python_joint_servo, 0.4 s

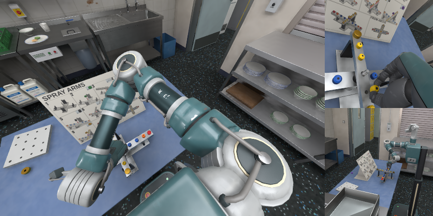R joints 91 -2 -111 127 -110 110 -12, 313 53 143, 1 -2 -100, 80 -60 2, 3, tips 15 33 124, 16 58 125, 7 45 63, -10 43 55, -22 42 51. Torso joints 798. Base. Head -35 54. Camera 113 -43 649, 48 -33 -81, -57 -82 0
arm.servo_j([1.585, -0.036, -1.942, 2.215, -1.921, 1.923, -0.217])
arm.gripper.move(0.003)
arm.move_thumb(0.015, 0.033, 0.124)
arm.move_index(0.016, 0.058, 0.125)
arm.move_middle(0.007, 0.045, 0.063)
arm.move_ring(-0.010, 0.043, 0.055)
arm.move_little(-0.022, 0.042, 0.051)
torso.move(0.798)
base.move(0.000, 0.000, 0.000)
head.move(-0.607, 0.949)

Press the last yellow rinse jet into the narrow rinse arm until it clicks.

arm.servo_j([1.517, -0.031, -1.970, 2.193, -1.994, 1.942, -0.225])
arm.gripper.move(0.000)
arm.move_thumb(0.017, 0.045, 0.121)
arm.move_index(0.018, 0.047, 0.121)
arm.move_ring(-0.010, 0.044, 0.055)
torso.move(0.796)
